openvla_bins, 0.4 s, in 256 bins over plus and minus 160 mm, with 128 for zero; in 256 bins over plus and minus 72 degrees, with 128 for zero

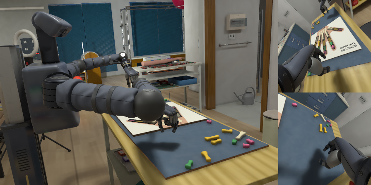R 126 161 964, 6 99 15, 97 -2 -25, 19, tips 15 23 124, 15 71 125, 7 43 74, -10 40 66, -22 39 59. L -55 -43 1531, 8 97 23, -56 -15 82, 20, tips 15 -23 125, 15 -71 126, 7 -44 74, -10 -41 66, -21 -39 60. Base. Camera 463, -8 -97 -23

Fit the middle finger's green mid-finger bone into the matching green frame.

152 147 44 123 145 134 51 128 128 128 128 128 128 128 128 128 128 128 128 128 128 128 128 128 128 128 128 128 52 128 128 128 128 128 128 128 128 128 128 128 128 128 128 128 128 128 128
